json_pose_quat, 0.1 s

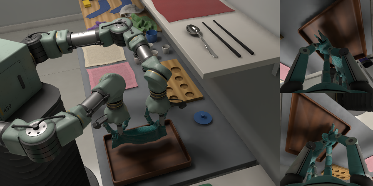R 468 109 125, 0 0 -100, -65 76 0, 12, tips 0 1 144, 18 6 143, -12 17 144. L 588 209 125, 0 0 -100, 65 -76 0, 13, tips 0 -3 139, 14 -14 149, -18 -9 150. Base. Camera 864 -454 899, -35 67 -65, 91 42 -6
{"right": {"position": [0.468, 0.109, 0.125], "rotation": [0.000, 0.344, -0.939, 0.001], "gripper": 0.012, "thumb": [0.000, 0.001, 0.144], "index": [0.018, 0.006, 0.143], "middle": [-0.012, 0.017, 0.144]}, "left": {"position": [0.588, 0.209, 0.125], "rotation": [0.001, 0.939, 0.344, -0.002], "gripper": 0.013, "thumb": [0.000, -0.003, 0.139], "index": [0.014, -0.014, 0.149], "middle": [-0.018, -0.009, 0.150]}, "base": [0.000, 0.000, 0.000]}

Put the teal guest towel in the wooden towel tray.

{"right": {"position": [0.478, 0.106, 0.102], "rotation": [0.002, 0.343, -0.940, 0.001], "gripper": 0.000, "thumb": [0.000, 0.018, 0.133], "index": [-0.001, 0.000, 0.133], "middle": [0.004, -0.003, 0.131]}, "left": {"position": [0.600, 0.206, 0.103], "rotation": [0.001, 0.939, 0.344, 0.000], "gripper": 0.000, "thumb": [0.000, -0.008, 0.135], "index": [0.010, -0.006, 0.147], "middle": [-0.010, -0.006, 0.146]}}
